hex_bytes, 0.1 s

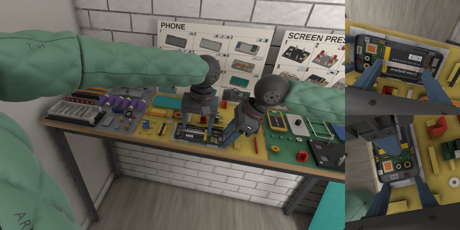R 197 469 489, -38 92 8, 22 0 98, 46. L 95 453 514, 0 100 0, -98 0 21, 75. Camera 488, 2 62 79, 100 -3 0

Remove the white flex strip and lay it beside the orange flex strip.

80180080080080080095280080381F800800800520
